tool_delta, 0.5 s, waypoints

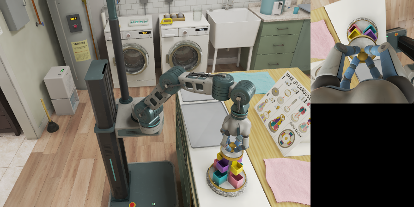R 279 735 697, 0 100 0, -54 0 84, 24, tips 0 -20 157, 21 0 157, 0 23 157, -22 0 157. Base. Camera 961, -3 59 81, 100 5 0

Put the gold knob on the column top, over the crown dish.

R500500506500500500486t500512494i483500491m500481491r517500491 B500500500
